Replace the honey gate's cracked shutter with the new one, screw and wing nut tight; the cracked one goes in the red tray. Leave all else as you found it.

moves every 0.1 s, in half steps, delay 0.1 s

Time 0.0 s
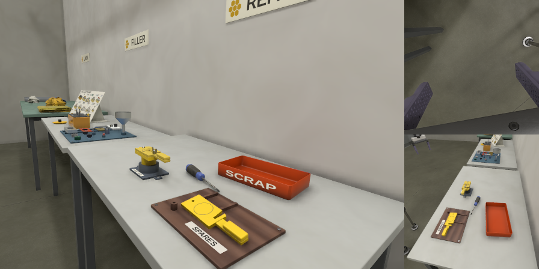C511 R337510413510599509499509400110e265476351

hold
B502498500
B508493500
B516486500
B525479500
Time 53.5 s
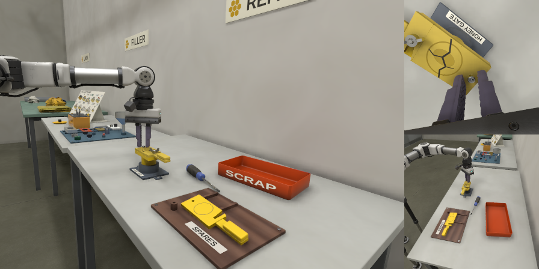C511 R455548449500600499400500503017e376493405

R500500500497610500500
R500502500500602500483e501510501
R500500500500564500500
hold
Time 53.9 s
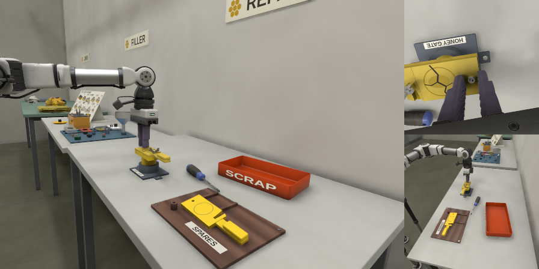C511 R455548449500600499438501578016e376494405

R500500500500504500500
R500500500500492500500
R500500500500452500500
R500500500501412501500
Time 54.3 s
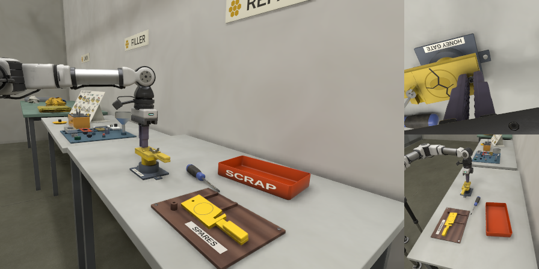C511 R455548449500600499436501577008e376494405

R500500500501394501500
R500500500501390501500
R500500500501390501500
R500500500501390501500
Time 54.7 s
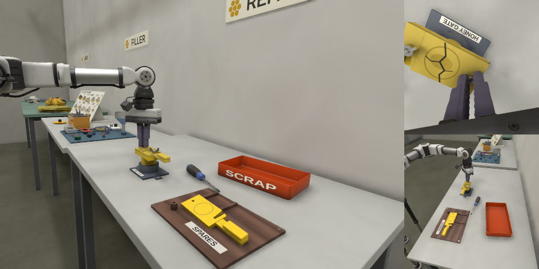C511 R455548449500600499402500518008e376493405

R500500500501390501500e500500500
R500500500501390501500
R500500500501390501500
R500500500503390503500
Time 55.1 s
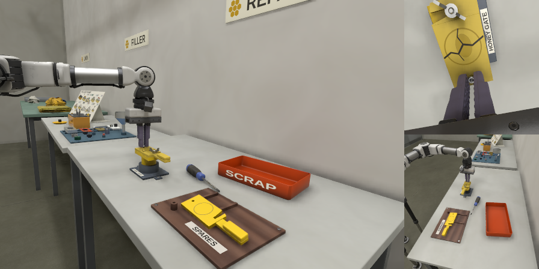C511 R455548449500600499427499432008e376492405

R500500500503388503500
R501500501503388500500
R501500501503390500500e500498500
R501500501503390500500
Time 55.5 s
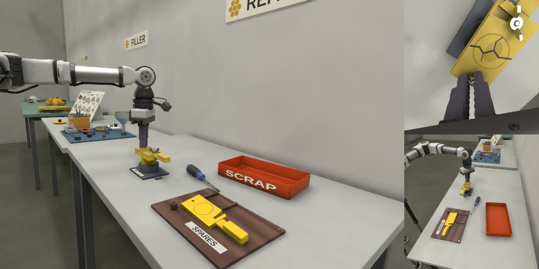C511 R455548449499600499491499400008e376490405

R501500501503390500500
R500500500503390500500
R500500500504390501500
R501500501503390503500
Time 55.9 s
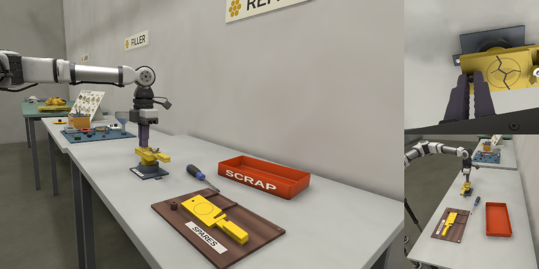C511 R455548449500600499575500434008e376489405

R501500501501390501500e501500501
R500500500501388501500
R499500501501388501500
R500500500501390501500
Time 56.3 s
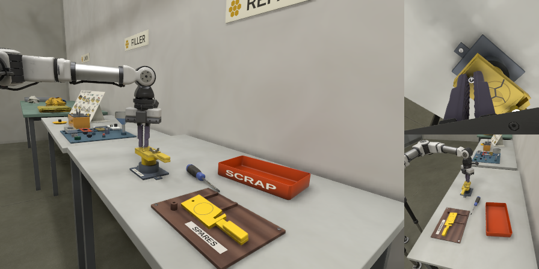C511 R455548449499600499599501512008e377488405

R500498500503390503500
R500498500503390503500
R500498500501390501500
R500498500501390501500
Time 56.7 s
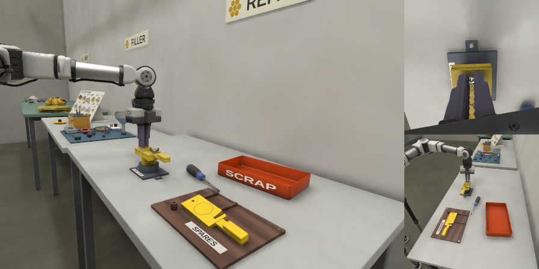C511 R455548449499600499567502575008e377486405

R500496500501390501500
R500496500503396500500
R500496500503434500500
hold
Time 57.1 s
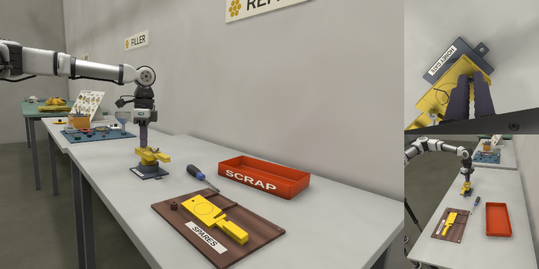C511 R455548449500600498491502600008e377483405

hold
hold
R500496500500500500510
R500496500500500500509
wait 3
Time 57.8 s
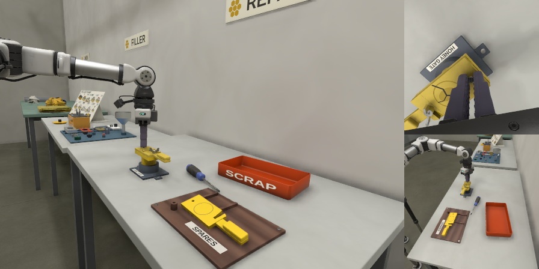C511 R455548449500600498482501598008e377482404

hold
hold
hold
hold
hold
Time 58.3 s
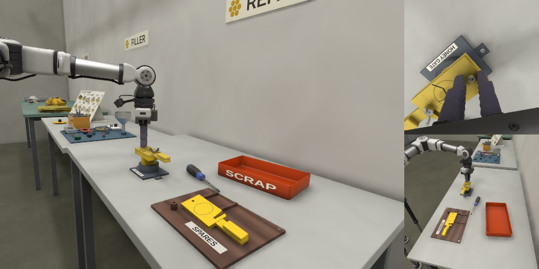C511 R455548449500600499482501598017e377482404

R500502500500524500500
R500502500500570500500e499516501
R500500500499600501500
R500500500497608500500
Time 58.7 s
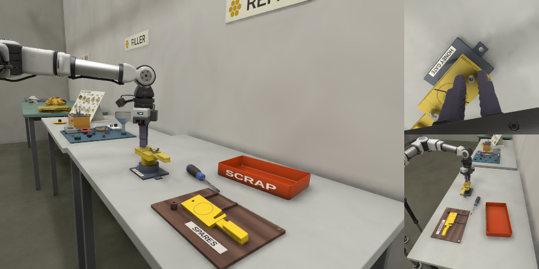C511 R455548449499600499506501600017e377483405

R500500500499610499500
R497502500499610499500
R500500500500610500500
R501500501500612500500
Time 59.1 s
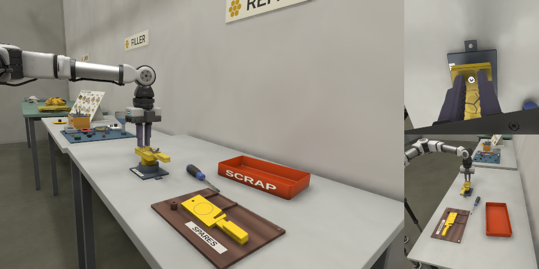C511 R455548449499600499577501564017e377486405

R500500500497612500500
R500502500497610500500e497516500
R500502500499610499500
R500500500499610499500
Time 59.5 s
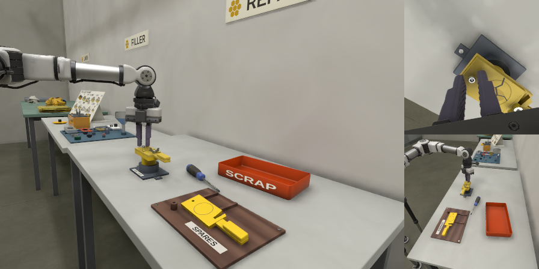C511 R455548449499600499599501485017e377488405

R500498500499610499500
R500500500500610500500
R500502500500610500500
R501500499497610500500
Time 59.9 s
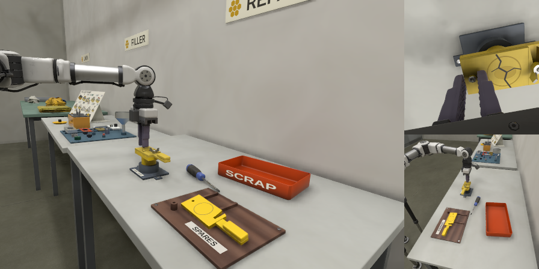C511 R455548449499600500556500417017e376489405

R500500500497610500500
R500500500499612499500
R500500500499612499500e501512501
R500500500499610501500
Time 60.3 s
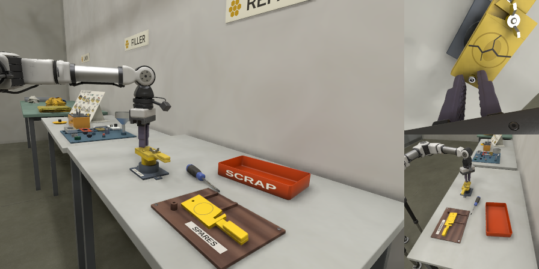C511 R455548449500600500476500403017e376491405

R500502500499610501500
R500500500499610499500
R500500500499610499500
R500500500499610499500
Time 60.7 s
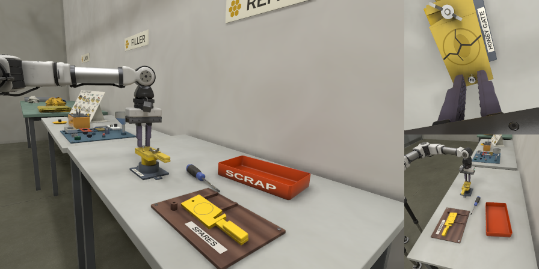C511 R455548449500600499412499453017e376492405

R501502499497610500500
R500500500497610500500
R500500500499612499500
R500500500500610500500
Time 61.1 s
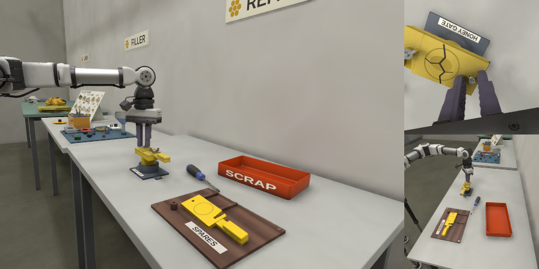C511 R455548449500600498406500533017e376493405

R500500500500584500483
R500500500500542500500
hold
hold
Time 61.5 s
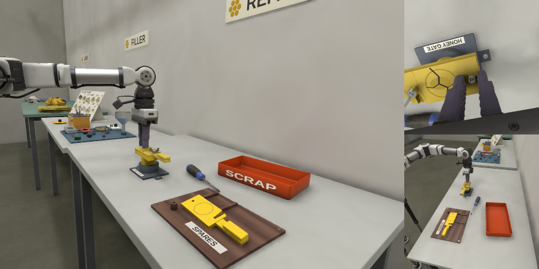C511 R455548449500600499441501581017e376494405

hold
hold
R500500500500474500500
R500500500500430500500
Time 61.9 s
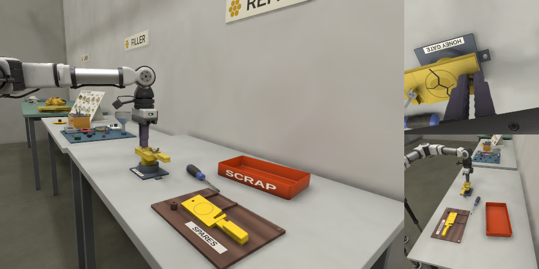C511 R455548449500600499441501581008e376494405

R500500500501400501500e501504501
R500500500501392501500
R500500500501390501500
R500500500501390501500
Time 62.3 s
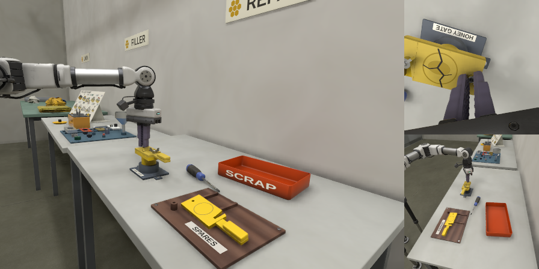C511 R455548449500600499408500538008e376494405

R500500500503390500500
R500500500503390500500
R500500500501390501500
R500500500501390501500
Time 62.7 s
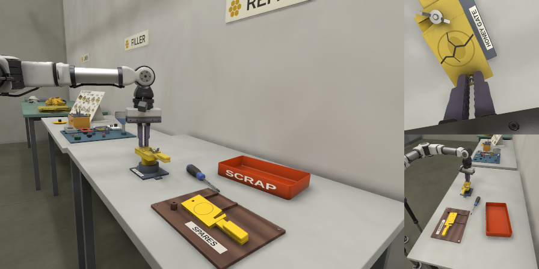C511 R455548449500600499414500448008e376492405

R500500500501390501500
R501500501503388500500
R501500501503388500500e500500500
R501500501503390500500
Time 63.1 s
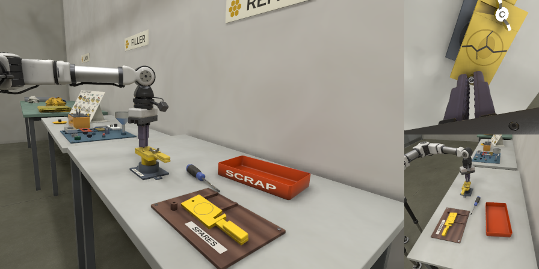C511 R455548449499600499481499402008e376491405

R501500501503390500500
R501500501503390500500
R501500501501390501500
R501500501503390503500
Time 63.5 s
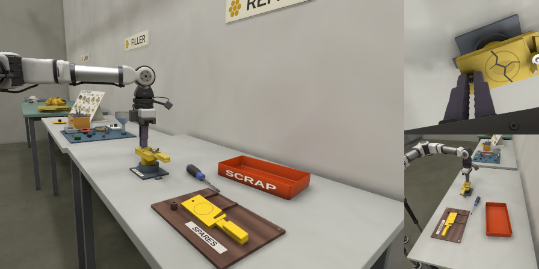C511 R455548449499600499560500420008e376490405

R501500501504390501500
R501500501504390501500e500498500
R500500503503390500500
R500500503501388501500
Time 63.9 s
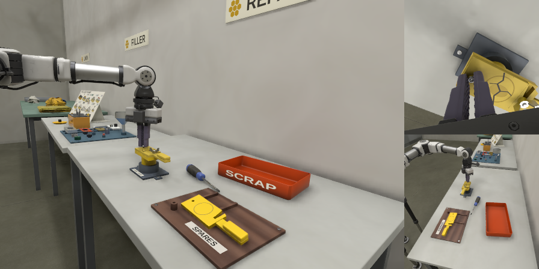C511 R455548448499600499600501490008e377488405

R499500501501388501500
R499498501503390500500
R499498501503390503500
R500498500503390503500
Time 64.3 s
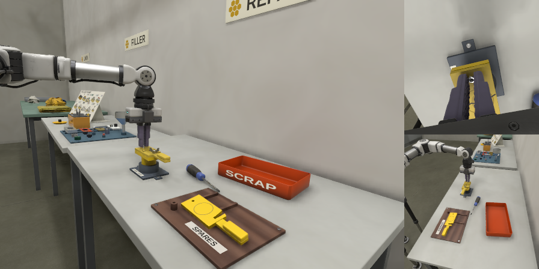C511 R455548449499600498574501567008e377486405

R500496500501390501500
R500496500503390500500e503490500
R500496500503414500500
R500496500500458500500
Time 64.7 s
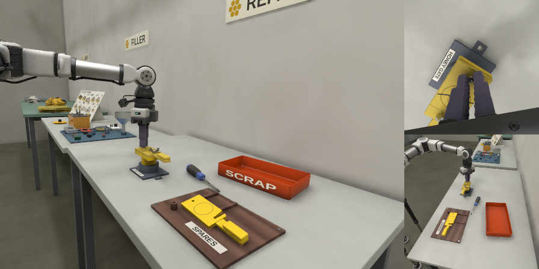C511 R455548449499600499500501600008e377483405

hold
hold
R500496500500500500510
R500496500500500500509
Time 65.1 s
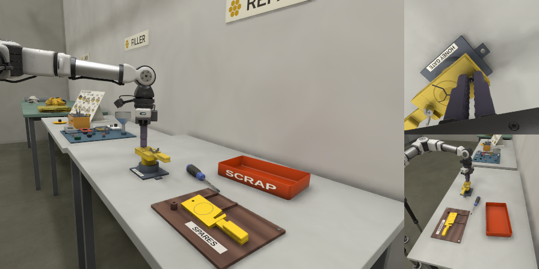C511 R455548449499600498482501598008e377483405

hold
hold
R500502500500508500500
R500502500500546500500
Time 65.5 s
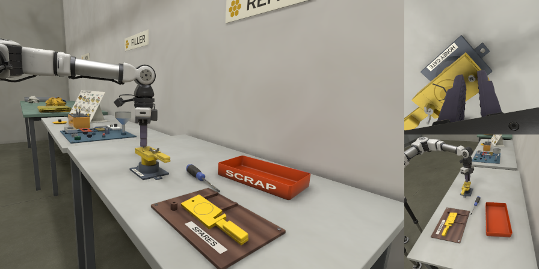C511 R455547449500600499482501598017e377483405

R500500500500588500500
R500500500497606500500
R500502500497610500500
R500502500499610499500
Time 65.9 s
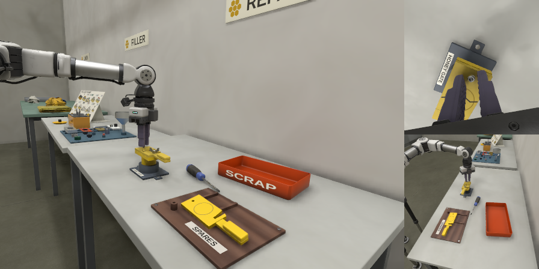C511 R455547449499600499535502594017e377484405

R499500499499610499500e499514501
R500500500500610500500
R500500500500610500500
R500500500497612500500
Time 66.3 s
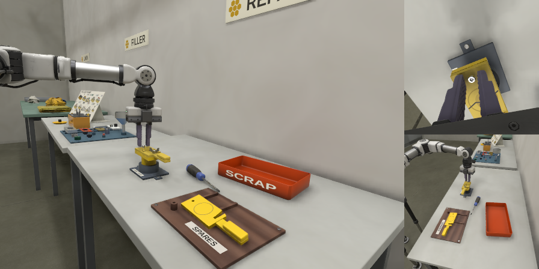C511 R455548449499600499593501537017e377487405

R500500500497612500500
R500500500499610499500
R500500500499610499500e497516500
R500500500499610499500
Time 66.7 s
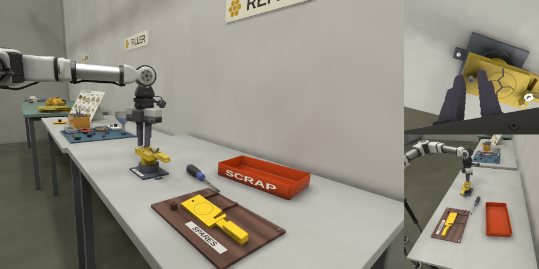C511 R455548449499600499590501456017e377488405

R500502500499610499500
R500502500500610500500
R500500500500610500500
R500500500497610500500
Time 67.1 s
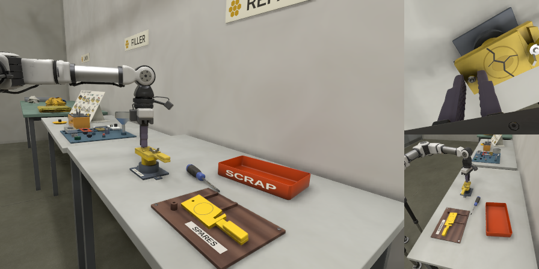C511 R455548449499600500527500404017e376491405

R500500500497610500500
R500500500499612499500
R500500500499612499500
R500500500497610500500
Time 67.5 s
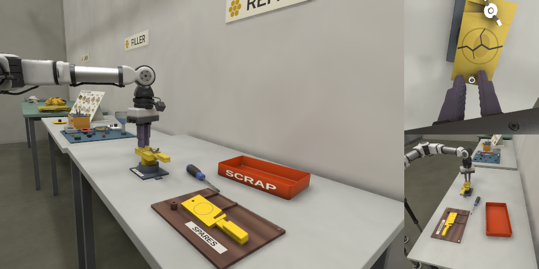C511 R455548449500600500447500415017e376491405

R500500500499610501500
R500502500499610499500e501510501
R500500500499610499500
R500500500499610499500
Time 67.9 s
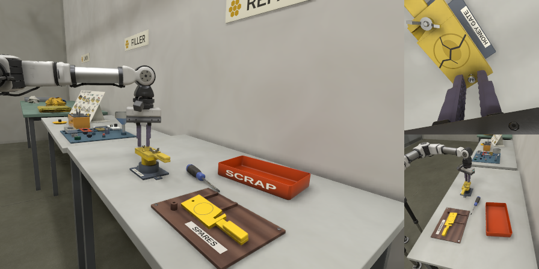C511 R455548449499600499404499472017e376493405

R500500500500610500500
R500502500500610500500
R500500500497604500483
R500500500497564500500
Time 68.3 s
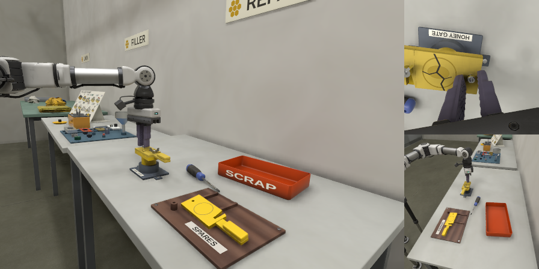C511 R455548449500600499421500561017e376493405

R500500500500522500500
hold
R500500500
R500500500500500500500
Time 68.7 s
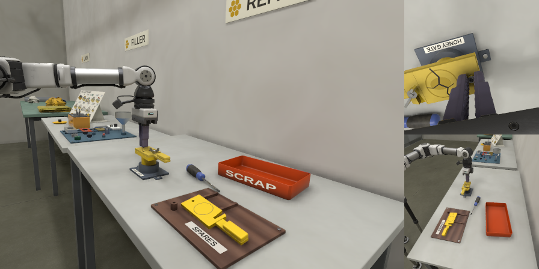C511 R455548449500600499441501581008e376494405

R500500500500492500500
R500500500500454500500e501508501
R500500500501412501500
R500500500501394501500
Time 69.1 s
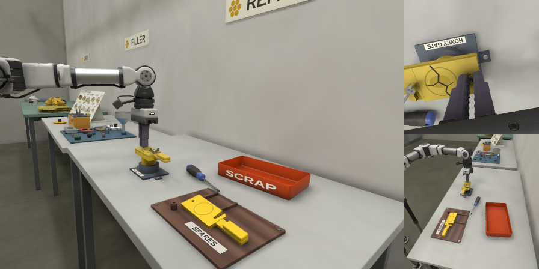C511 R455548449500600499436501577008e376494405

R500500500501390501500
R500500500501390501500
R500500500501390501500
R500500500501390501500
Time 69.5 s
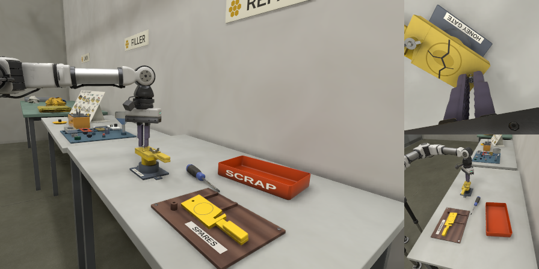C511 R455548449500600499400500498008e376493405

R500500500501390501500
R500500500501390501500
R500500500501390501500
R500500500501390501500e500502500
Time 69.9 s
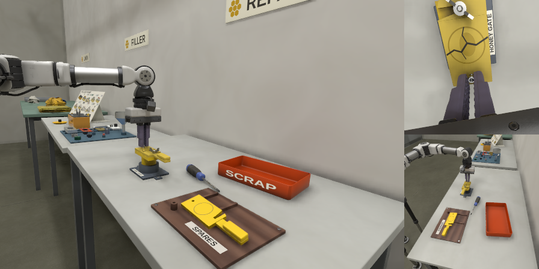C511 R455548449500600499427499432008e376492405

R501500501503388503500
R501500501503388503500
R501500501503390500500
R501500501503390500500
